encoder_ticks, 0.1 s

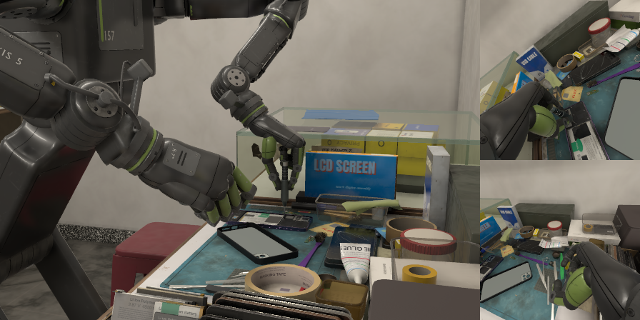R joints 105 86 -145 123 31 -6 92, 370 -243 135, 0 65 -76, 100 0 0, 16, tips 17 25 107, 17 69 108, 6 44 74, -10 40 66, -21 39 59. L joints 94 24 -136 127 -157 75 -44, 388 93 85, 7 -7 -100, -99 -9 -6, 1, tips 17 -34 124, 16 -56 126, 6 -45 62, -10 -44 55, -20 -38 54. Torso joints 450. Base. Camera 609 -901 349, -29 93 -21, 95 30 -1
3240,3022,404,3453,2397,1984,3098,16,17,25,107,17,69,108,6,44,74,-10,40,66,-21,39,59,3115,2317,499,3496,262,2900,1547,1,17,-34,124,16,-56,126,6,-45,62,-10,-44,55,-20,-38,54,450,0,0,2048

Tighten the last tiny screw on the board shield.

3241,3022,403,3454,2397,1984,3098,16,17,25,107,17,69,108,6,44,73,-10,40,66,-21,40,59,3102,2335,521,3501,263,2911,1523,0,18,-52,118,20,-36,118,6,-45,62,-10,-44,55,-20,-38,55,450,0,0,2048
